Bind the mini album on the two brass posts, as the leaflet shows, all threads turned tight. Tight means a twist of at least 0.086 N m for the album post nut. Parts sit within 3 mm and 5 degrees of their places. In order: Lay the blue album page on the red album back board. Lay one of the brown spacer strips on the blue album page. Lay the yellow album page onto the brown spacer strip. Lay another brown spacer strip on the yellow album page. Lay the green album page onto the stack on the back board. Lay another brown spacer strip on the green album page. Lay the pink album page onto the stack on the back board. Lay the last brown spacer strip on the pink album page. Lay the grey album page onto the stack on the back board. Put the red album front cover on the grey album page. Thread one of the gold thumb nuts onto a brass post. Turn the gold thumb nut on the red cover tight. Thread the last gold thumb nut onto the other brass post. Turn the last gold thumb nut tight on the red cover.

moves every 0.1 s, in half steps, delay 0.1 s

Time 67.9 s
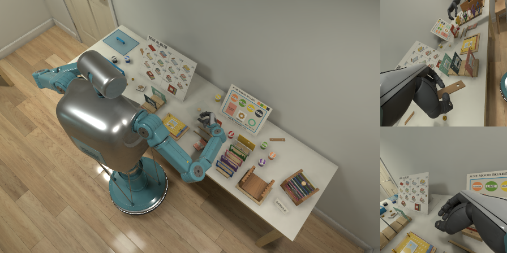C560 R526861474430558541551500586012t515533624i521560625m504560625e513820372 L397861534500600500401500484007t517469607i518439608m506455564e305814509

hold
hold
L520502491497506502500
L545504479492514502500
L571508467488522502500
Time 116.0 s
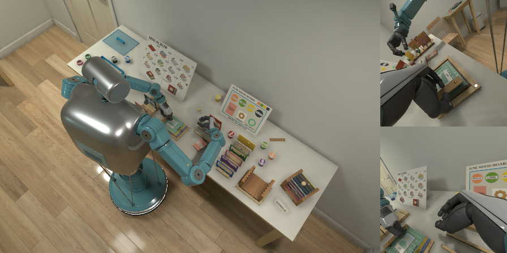C560 R526871473429557541550501586011t515534625i521560626m504560626e513830371 L472901496496600494423501564007t517469607i518438608m507455564e390833526

hold
hold
L500508500501500502500
L499516498503500505500
L499514498
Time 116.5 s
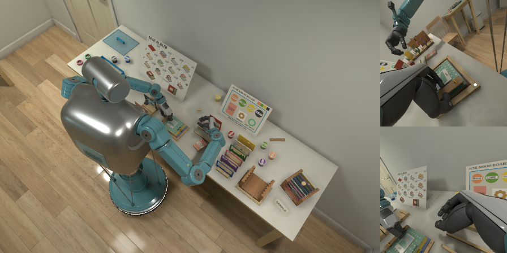C560 R526871473429557541550501586011t515534625i521560626m504560626e513830371 L472903496495600495423500564007t517469607i518438608m507455564e391834525

hold
hold
hold
Lt499499499i500503499
Lt499500500i500501500
Lt500501500i500499500
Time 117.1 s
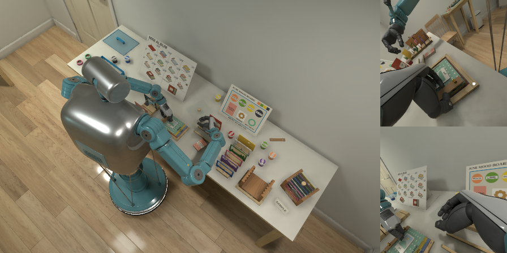C560 R526871473429557541550501586011t515534625i521560626m504560626e513830371 L472904496494600495423499564007t517469607i518438608m507455564e391834525

Lt500502500i500498500
Lt500503500i499497500
Lt500505501i499494500m500501504
Lt500504500m500501507
Lm500501507
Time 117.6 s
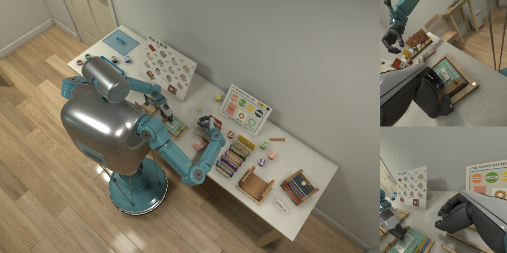C560 R526871473429557541550501586011t515534625i521560626m504560626e513830371 L472904496494600495423499564015t517474607i517433608m507456568e391834525

Lm500500505
Lm500500503
hold
hold
L500490500
L500470500m500500501
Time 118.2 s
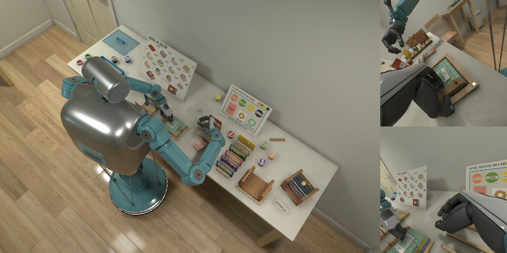C560 R526871473429557541550501586011t515534625i521560626m504560626e513830371 L472904496494600495423499564016t517475607i517432608m507457574e391834525

L500452500
L500442500500498500500
L498428501500492500500
L495410503500482500500e482456538
L476414514500474500500
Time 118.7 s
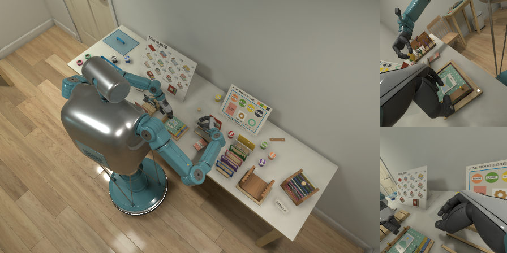C560 R526871473429557541550501586011t515534625i521560626m504560626e513830371 L472888496495600495421499561016t517475607i517432608m507457574e388826532

L445436529502470499500
L420462541503468501500
L409478547501468502500
L406486549500468500500
L406488549500468500500
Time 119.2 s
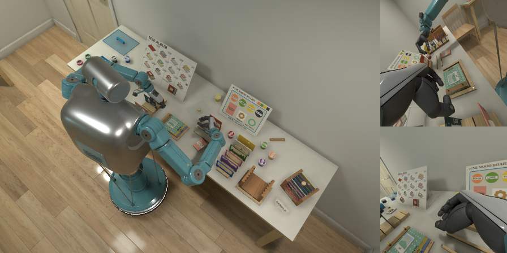C560 R526871473429557541550501586011t515534625i521560626m504560626e513830371 L454875505496600495407498536016t517475607i517432608m507457574e363821541

L405490547501468502500
L406490549503468501500
L406490549503468501500
L406490549501466502500
L406490549500466500500
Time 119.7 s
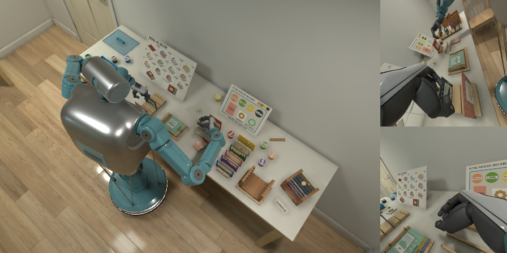C560 R526871473429557541550501586011t515534625i521560626m504560626e513830371 L429872518498600496400498507016t517475607i517432608m507457574e333815537

L406490549502466499500
L406488549503464501500
L408488548503464501500
L408490548503464501500
L408490548503462501500
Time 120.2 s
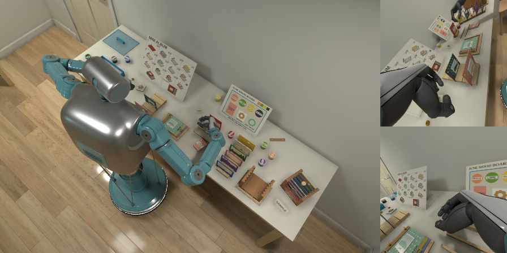C560 R526871473429557541550501586011t515534625i521560626m504560626e513830371 L404869531500600498403499474016t517475607i517432608m507457574e308802525

L410490549503462501500
L409490547500464500500
L411490546500464500500
L413490545503464501500
L426492540503470501500e476462458
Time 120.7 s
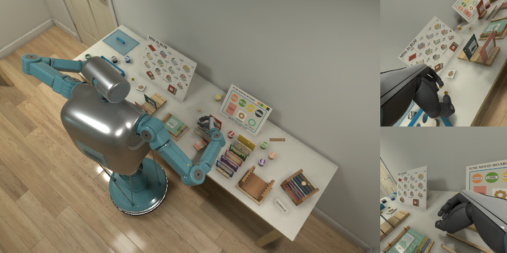C560 R526871473429557541550501586011t515534625i521560626m504560626e513830371 L380866544500600499418500443016t517475607i517432608m507457574e295786510

L445494529503478501500e484478468
L469496518500486500500
L488498507
hold
L500500500
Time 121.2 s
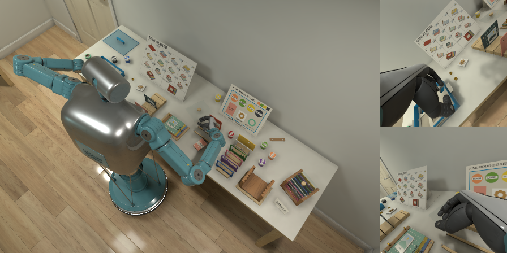C560 R526871473429557541550501586011t515534625i521560626m504560626e513830371 L369865549500600500427500431016t517475607i517432608m507457574e293783506

hold
B499501495
B494502481
B489502464
B486503452
B485504449
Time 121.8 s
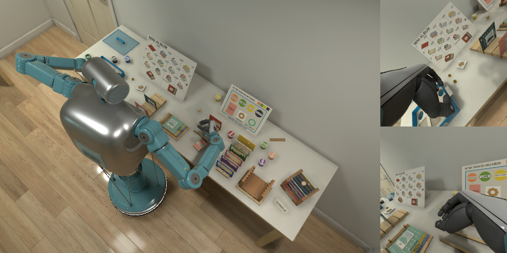C560 R527871461432557546557501582011t515534625i521560626m504560626e504830358 L376865550500600500422500437016t517475607i517432608m507457574e298783514

B487503457
B492502473
hold
hold
hold
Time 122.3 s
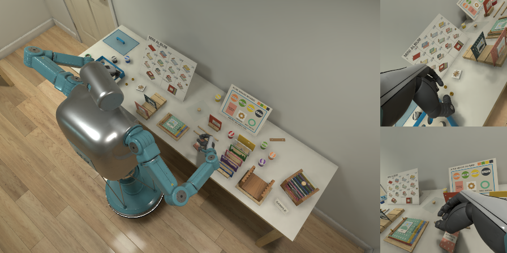C560 R525871444438557554566500575011t515534625i521560626m504560626e494830347 L386865549500600500416500446016t517475607i517432608m507457574e303783520

hold
hold
R481498511t501497500i500503500m500503500
R461496524501500502500
R438492537503500501500i500503500
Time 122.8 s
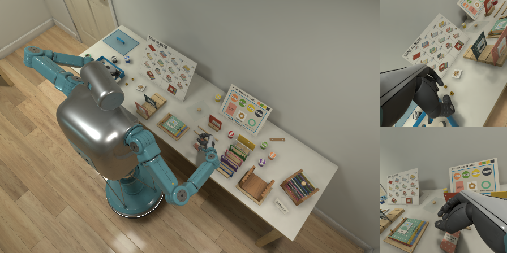C560 R523871446438557553565501576014t515532625i521561626m504562625e494830347 L386865549500600500416500446016t517475607i517432608m507457574e303783520

R423490546503500501500
R414490551503500501500t500499500
R415490553504500502500e516490505
R415490553e523492512
R412490552504498502500e511512519
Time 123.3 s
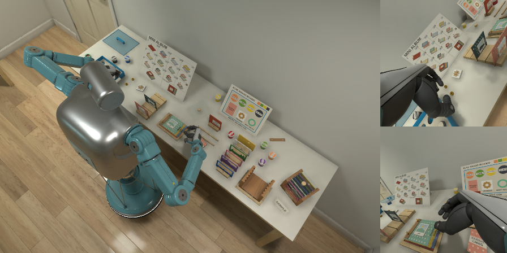C560 R502869459437555555565500576018t515531625i521563626m504563626e496828347 L386865549500600500416500446016t517475607i517432608m507457574e303783520

R412488552e480548525
R412488552504500502500
R415490553
R415490553503500501500
R415490553503500501500
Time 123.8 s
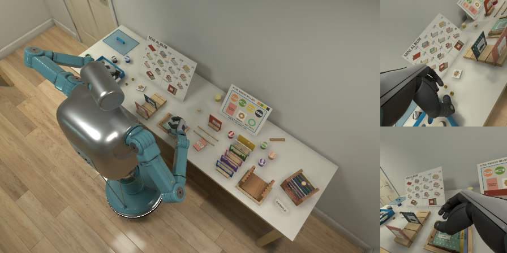C560 R478866473436552556565499576018t515530625i521563626m504563626e483846357 L386865549500600500416500446016t517475607i517432608m507457574e303783520

R415492553503500501500
R418500551503500501500
R424508548503500501500
R439524542
R453540534
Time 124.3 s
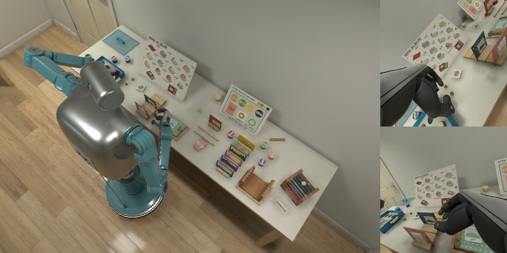C560 R457866486435550557565498576018t515530625i521563626m504563626e463859370 L386865549500600500416500446016t517475607i517432608m507457574e303783520

R465548527
R472548523
R479544519
R483534514
R491520508
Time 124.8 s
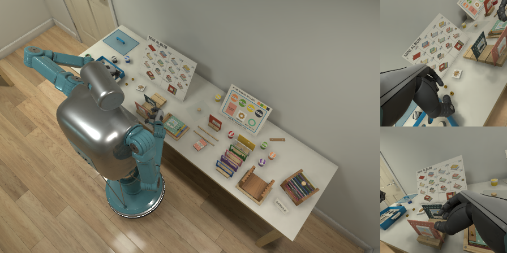C560 R449878493435550557565497576018t515530625i521563626m504563626e457861375 L386865549500600500416500446016t517475607i517432608m507457574e303783520

hold
hold
hold
R491508508501498502500
R478514515
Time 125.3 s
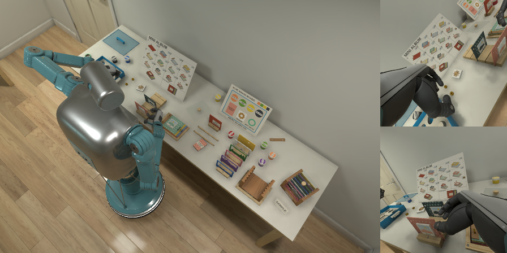C560 R447880494435550557564498576018t515530625i521563626m504563626e457861376 L386865549500600500416500446016t517475607i517432608m507457574e303783520

R474518519502500499500
R475518521
R479516519500500500500
R482514517
R489508509
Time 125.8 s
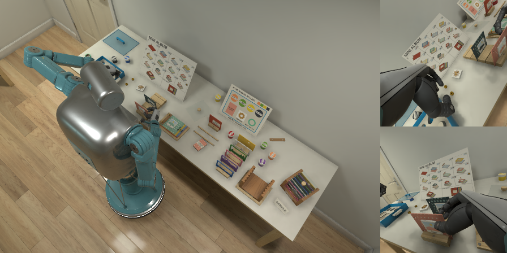C560 R441884499434549557564497577018t515530625i521563626m504563626e452862381 L386865549500600500416500446016t517475607i517432608m507457574e303783520

hold
R500500500
hold
Rt500504500i500496500m500497500
Rt500506500i500494500m500494500
Rt500506500i500494500
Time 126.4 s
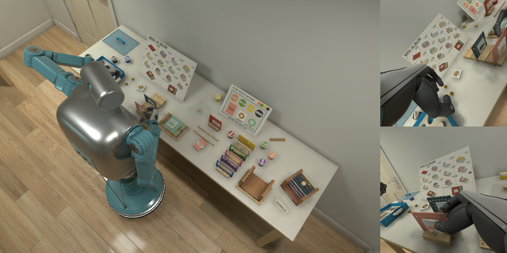C560 R440885500434550557564497577012t515533625i521560626m504560626e452862381 L386865549500600500416500446016t517475607i517432608m507457574e303783520

Rt500506500i500494500m500494500
Rt500505500i500494500m500494500
Rt500506500i500494500m500494500
R500496500t500504499i500496499m500498499
R500478500t501511496i499492497m500497498
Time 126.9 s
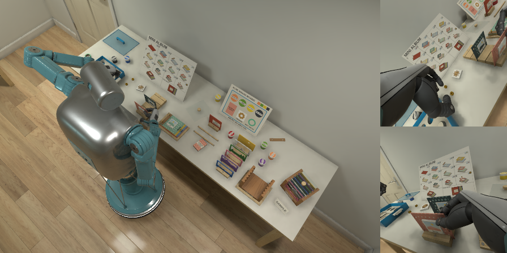C560 R440884500434550557564497577000t515539625i522553626m504554626e452862381 L386865549500600500416500446016t517475607i517432608m507457574e303783520

R500456500t502518492i498488494m500494496
R503432501t502521490i498486493m500493496e502500503
R509412500t502521491e530502508
R512400498i500486494e556504517
R517398497497500502500e569502528
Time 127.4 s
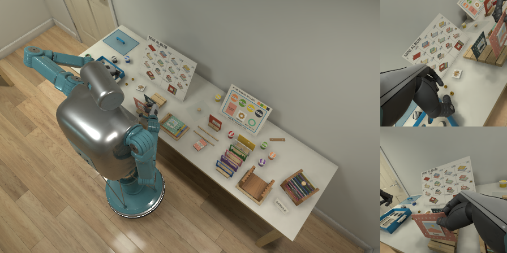C560 R442865499435550557564497576000t515541624i520553625m504553625e456863383 L386865549500600500416500446016t517475607i517432608m507457574e303783520

R528412496489502509500e564502540
R535434494481502515500
R540466493475500521500
R540492493472500523500
R540506493472502523500
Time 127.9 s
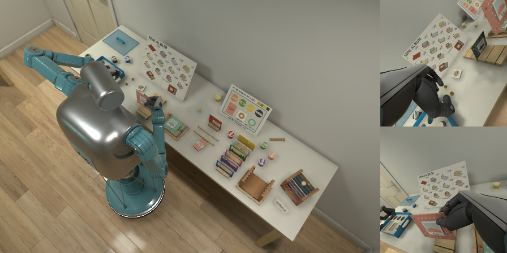C560 R451851498428550549564520574000t515541624i522552625m504553625e469863394 L386865549500600500416500446016t517475607i517432608m507457574e303783520

R540506493472502523500
R542506492470502524500
R543506494470502524500
R543508494470502524500
R540508493472502523500
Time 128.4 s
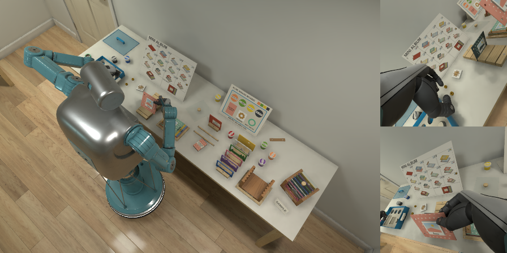C560 R461853495419544538557553563000t515541624i522552625m504553625e478860401 L386865549500600500416500446016t517475607i517432608m507457574e303783520

R540508493472502523500
R542508492470502524500
R542512492470502524500
R542518492471502521500
R543528491470502520500e545476507
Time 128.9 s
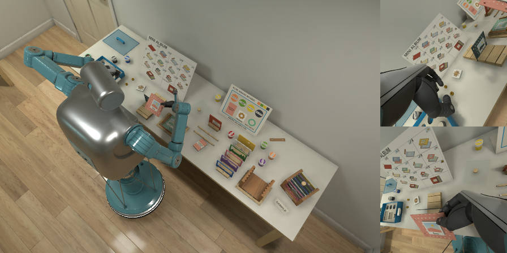C560 R472855493411534529544578544000t515541624i522552625m504553625e486857408 L386865549500600500416500446016t517475607i517432608m507457574e303783520

R546536492467504519500e560468496
R550544490467504519500e555468496
R550550490466504517500e540474505
R547552489466504517500e538474511
R547554489468504516500e536472514
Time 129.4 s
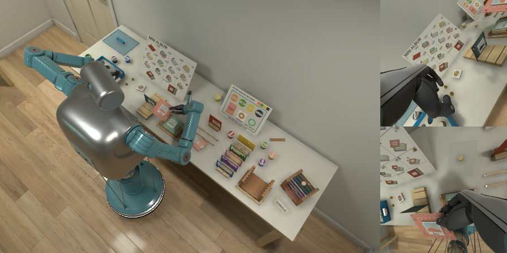C560 R484867490406526522530594516000t515541624i522552625m504553625e498849408 L386865549500600500416500446016t517475607i517432608m507457574e303783520

R550554490468504516500e531472522
R545556490468504513500e529470527
R533562493474504508500e518478524
R520566495482502501500
R508560498489502497500
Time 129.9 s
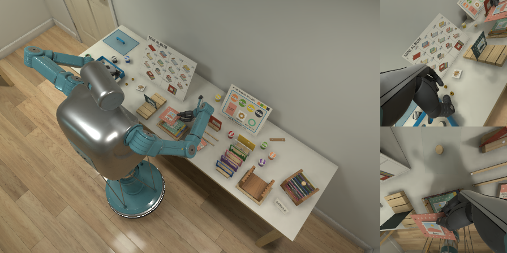C560 R494882488404521519520598491000t515541624i522552625m504553625e504843415 L386865549500600500416500446016t517475607i517432608m507457574e303783520

R503546501
R500526500498500497500
hold
hold
hold
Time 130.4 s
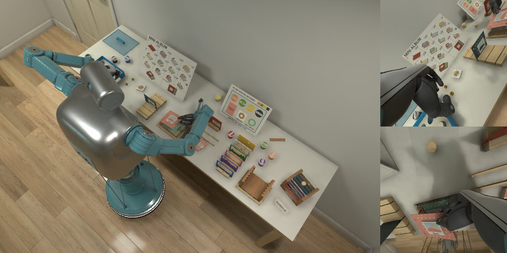C560 R495889488405524519522597488000t515541624i522552625m504553625e503843416 L386865549500600500416500446016t517475607i517432608m507457574e303783520

R499510498501502502500
R499518498500502504500i498485494
R499520498500502504500
R500516500502502503500
R499512498
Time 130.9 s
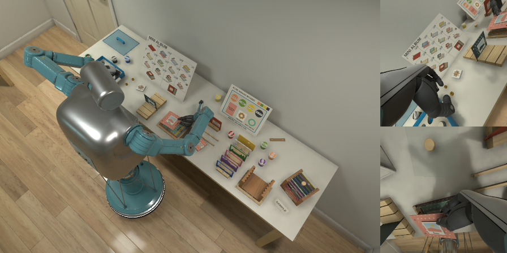C560 R495893488404521521519598489000t515541624i523551626m504553625e502844417 L386865549500600500416500446016t517475607i517432608m507457574e303783520

R499506498
R500506500
R500508500
R500508500497500499500
R500506500496500498500
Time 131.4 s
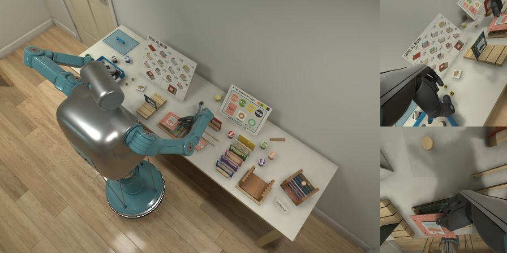C560 R494895488404521521519598488000t515541624i523551626m504553625e501844417 L386865549500600500416500446016t517475607i517432608m507457574e303783520

R499504503495500496500
R499504503497500495500
hold
hold
hold
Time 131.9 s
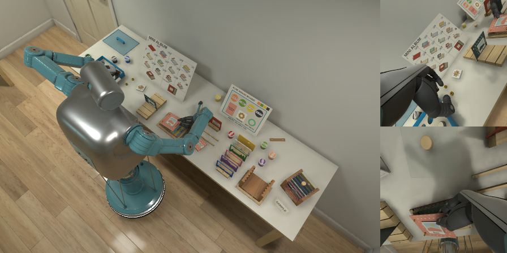C560 R494895488405524520522597486000t515541624i523551626m504553625e501844418 L386865549500600500416500446016t517475607i517432608m507457574e303783520

R500502500495500498500
R500502500492502498500t503521492i497485493
R498500501491502496500
R497500499491502496500
R498500501490502499500t503522491i493486493
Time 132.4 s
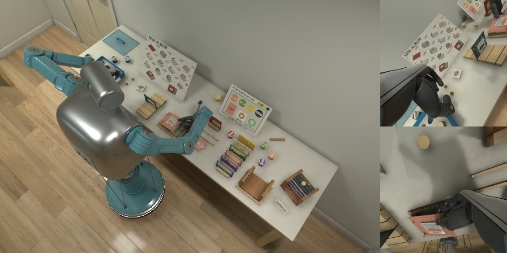C560 R494896488406528520524595480000t516540625i527549625m504553625e502844419 L386865549500600500416500446016t517475607i517432608m507457574e303783520

R498502501492502498500
hold
Rt506522491i500487494
hold
hold
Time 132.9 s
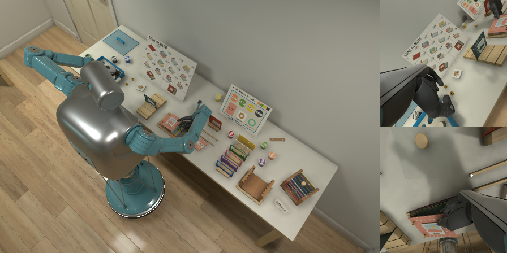C560 R494896488406529520524594476000t514540624i523550625m503553625e501843420 L386865549500600500416500446016t517475607i517432608m507457574e303783520

R500498500498500492500t504517494i497490495m501495498
R500498500496500484500t501506498i498496498m500498499
R497498499496500481500t499500500i499500500m500501500
R497498499495500480500t500498500i500501500
R500500500495500480500t500498500i500501500m500502500
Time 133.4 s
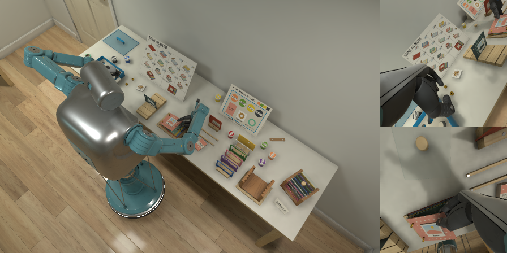C560 R494896488411542519536589473000t514539625i522553626m504555625e502844417 L386865549500600500416500446016t517475607i517432608m507457574e303783520

R502502499495500480500t500498500i500502500m500502500
R502502496494500478500t500495500i500507500m500506500
R504502495496500477500t501495500
R506502494497500479500t501497500i499505500m500503500
R508502493495500480500
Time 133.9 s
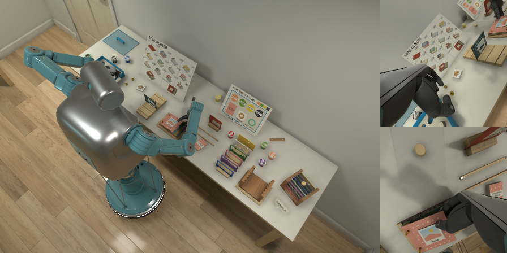C560 R495897487421559517553579470012t514533625i522560626m504560625e502844415 L386865549500600500416500446016t517475607i517432608m507457574e303783520

R508504491494500478500m501500500
R512502489494500478500
R520496482494500478500
R526484476495500475500
R525450475497498470500
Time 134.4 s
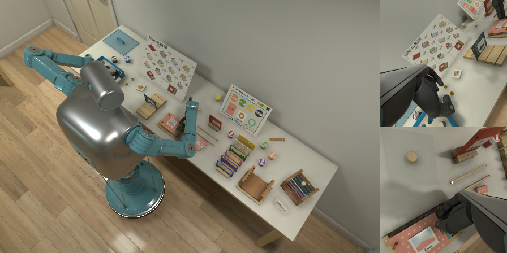C560 R500897483436576514569564466012t515533625i521560626m505560625e504844412 L386865549500600500416500446016t517475607i517432608m507457574e303783520

R519420477500496468500e537470479
R520430475510490473500e547462462
R522456469521482484500e538470437
R520476466526478492500e525480422
R518484467529478495500
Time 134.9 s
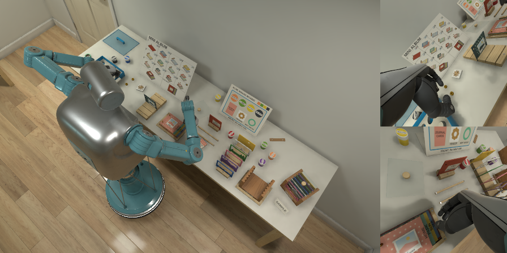C560 R506883475451585518584552482012t515533625i521560626m505560625e513837398 L386865549500600500416500446016t517475607i517432608m507457574e303783520

R519488469529478495500
R521488468529478495500e501482412
R521488468531478494500
R521490468531478494500
R521488468529478495500
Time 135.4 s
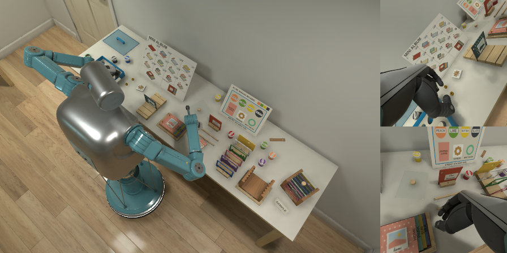C560 R512880467451581531587547514012t515533625i521560626m505560625e514830375 L386865549500600500416500446016t517475607i517432608m507457574e303783520

R519488469529478495500
R520490470531478494500
R522490469531478494500
R521488468531478494500
R519488469529478495500
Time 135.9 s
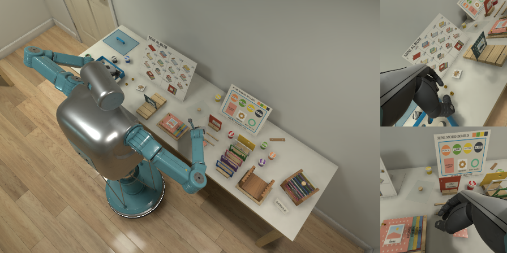C560 R517876459447574542583535543012t515533625i521560626m505560625e514814358 L386865549500600500416500446016t517475607i517432608m507457574e303783520

R518490471528478496500
R517490474528480496500
R518490478525484495500
R515494482519488496500
R512496484516490496500
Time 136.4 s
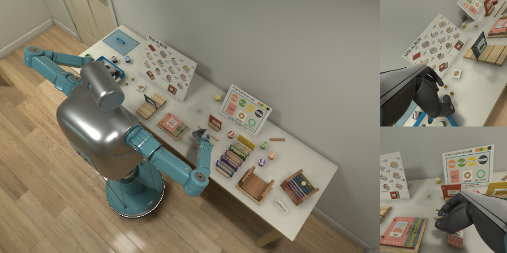C560 R521874453443566548576520562012t515533625i521560626m505560625e515802353 L386865549500600500416500446016t517475607i517432608m507457574e303783520

R511494487516488496500
R511494482519486496500e474534478
R515490478523482496500
R516490475523484496500
R512492481519486496500
